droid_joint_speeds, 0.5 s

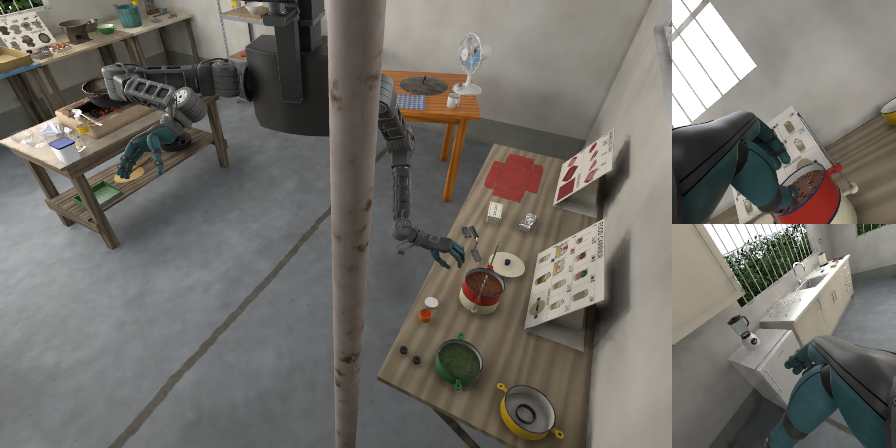R joints 97 69 -90 140 -141 103 -11, 504 -286 646, 81 17 -55, 13 -98 -12, 96, tips 15 -12 123, 21 106 124, 4 106 125, -13 107 122. L joints -42 13 12 100 -67 -65 115, 185 590 179, 9 62 -78, -14 -77 -62, 29, tips 15 -26 124, 21 -70 125, 4 -70 125, -13 -73 121. Torso joints 604. Base. Camera 1209 429 1219, -72 -19 -66, -25 97 -1

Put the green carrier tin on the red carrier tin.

[0.00, 0.00, 0.00, 0.00, 0.00, 0.00, 0.00, 0.00, 0.000, 0.000, 0.000, 0.000, 0.000, 0.000, 0.000, 0.000, 0.000, 0.000, 0.000, 0.000, 0.62, -0.02, -0.05, -0.03, 0.08, -0.34, -0.53, 0.65, 0.000, 0.009, 0.001, 0.001, -0.003, 0.000, 0.000, 0.000, 0.000, 0.000, 0.000, 0.000, 0.001, 0.000, 0.000, 0.000]
